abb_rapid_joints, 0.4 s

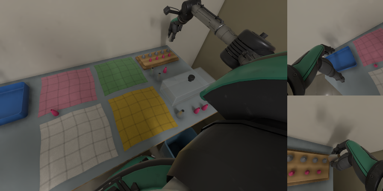R joints 67 64 -49 55 60 -59 19, 586 -629 124, 0 -1 -100, 85 -52 1, 22, tips 14 27 125, 24 63 126, 7 63 125, -10 43 56, -22 42 51. L joints 57 27 -13 107 32 -112 20, 546 241 277, 0 0 -100, -100 0 0, 96, tips 15 12 123, 21 -106 124, 4 -106 125, -13 -107 122, -28 -104 102. Torso joints 258. Base. Head -36 49. Camera 110 -46 482, 45 -38 -80, -58 -81 6
T_ROB_R: MoveAbsJ [67.3,64.5,-49.2,54.7,60.0,-58.7,19.3], vmax, fine, tool0;
T_ROB_R: g_MoveTo 21.6;
T_ROB_R: Set_thumb [13.8,26.6,124.6];
T_ROB_R: Set_index [24.2,63.5,126.0];
T_ROB_R: Set_middle [6.7,62.9,125.4];
T_ROB_R: Set_ring [-9.8,42.9,56.0];
T_ROB_R: Set_little [-21.9,42.0,50.6];
T_ROB_L: MoveAbsJ [56.7,27.3,-12.5,106.9,31.6,-112.2,20.1], vmax, fine, tool0;
T_ROB_L: g_MoveTo 96.0;
T_ROB_L: Set_thumb [15.1,12.0,123.1];
T_ROB_L: Set_index [21.1,-105.7,124.2];
T_ROB_L: Set_middle [4.0,-106.2,125.3];
T_ROB_L: Set_ring [-12.6,-106.9,121.5];
T_ROB_L: Set_little [-28.1,-104.4,102.2];
Set_torso [258.0];
Set_base [0.0,0.0,0.0];
Set_head [-35.6,48.6];

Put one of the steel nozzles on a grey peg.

T_ROB_R: MoveAbsJ [66.7,64.2,-49.3,54.2,60.0,-58.0,19.3], vmax, fine, tool0;
T_ROB_R: g_MoveTo 6.5;
T_ROB_R: Set_thumb [16.7,36.6,122.6];
T_ROB_R: Set_index [22.8,56.2,124.0];
T_ROB_R: Set_middle [6.6,59.5,124.3];
T_ROB_R: Set_ring [-10.1,42.4,55.9];
T_ROB_R: Set_little [-21.3,41.1,51.1];
T_ROB_L: MoveAbsJ [56.7,27.3,-12.6,106.9,31.6,-112.1,20.1], vmax, fine, tool0;
Set_base [0.1,-0.1,0.0];
